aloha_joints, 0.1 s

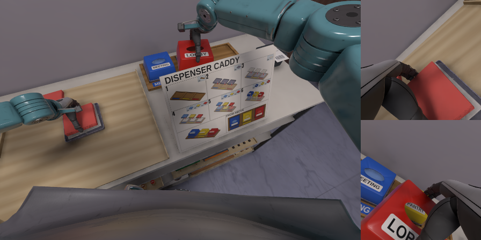R joints 96 4 -102 47 73 -52 45, 683 -35 191, 1 0 -100, 99 14 1, 96, tips 15 -22 117, 21 115 119, 4 115 121. L joints 40 79 -65 114 30 -58 84, 423 431 47, -3 -2 -100, -88 -48 4, 96, tips 15 17 119, 21 -109 122, 4 -108 124. Torso joints 346. Base. Camera 123 3 565, 51 2 -86, 4 -100 0
[0.704, 1.373, -1.139, 1.992, 0.518, -1.011, 1.469, 1.00, 0.015, 0.017, 0.119, 0.021, -0.109, 0.122, 0.004, -0.108, 0.124, 1.679, 0.063, -1.787, 0.821, 1.276, -0.912, 0.793, 1.00, 0.015, -0.022, 0.117, 0.021, 0.115, 0.119, 0.004, 0.115, 0.121, 0.346, 0.000, 0.000, 0.000]

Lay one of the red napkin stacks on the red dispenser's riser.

[0.696, 1.365, -1.143, 1.981, 0.503, -1.003, 1.477, 1.00, 0.015, 0.014, 0.120, 0.021, -0.104, 0.124, 0.004, -0.105, 0.125, 1.679, 0.063, -1.787, 0.821, 1.276, -0.912, 0.793, 1.00, 0.015, -0.016, 0.119, 0.021, 0.110, 0.121, 0.005, 0.110, 0.123, 0.346, 0.000, 0.000, 0.000]
